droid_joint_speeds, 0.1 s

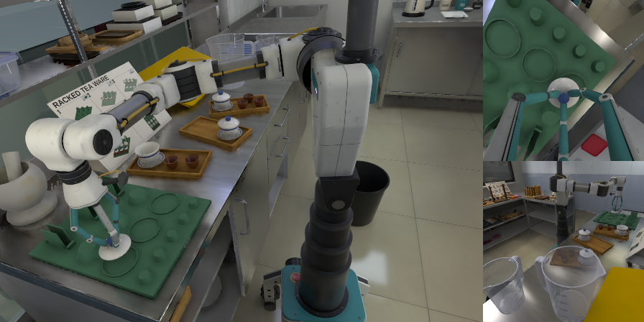R joints 86 -4 -84 80 83 -95 0, 559 195 923, 0 0 -100, 13 99 0, 17, tips 0 -14 199, 13 8 199, -14 8 199. Torso joints 337. Base. Camera 147 618 1475, 13 -80 -59, -99 -10 -9

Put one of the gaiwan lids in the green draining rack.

[-0.09, -0.13, -0.11, -0.06, -0.13, 0.07, 0.07, 0.99, 0.000, 0.000, 0.000, 0.000, 0.000, 0.000, 0.000, 0.000, 0.000, 0.000, 0.000, 0.000, 0.00]
